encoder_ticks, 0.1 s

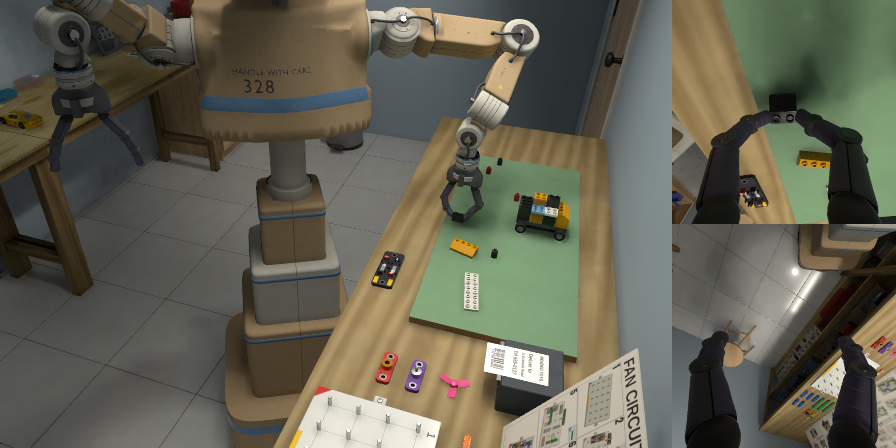R joints -37 147 45 86 -84 42 37, 403 -369 403, 0 0 -100, 0 100 0, 126, tips 0 -74 146, 0 74 147. L joints 49 87 -90 126 -56 -25 -6, 172 441 56, 0 0 -100, 61 79 0, 25, tips 0 20 145, 0 -21 146. Torso joints 585. Base. Camera 1369 -84 892, -81 13 -57, 16 99 0
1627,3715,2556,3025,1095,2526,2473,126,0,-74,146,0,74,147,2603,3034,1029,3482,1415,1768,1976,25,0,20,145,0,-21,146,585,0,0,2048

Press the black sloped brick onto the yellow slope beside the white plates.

1627,3715,2556,3025,1095,2526,2473,126,0,-74,146,0,74,147,2652,3079,1082,3536,1315,1817,1977,10,0,-8,131,0,21,122,585,0,0,2048
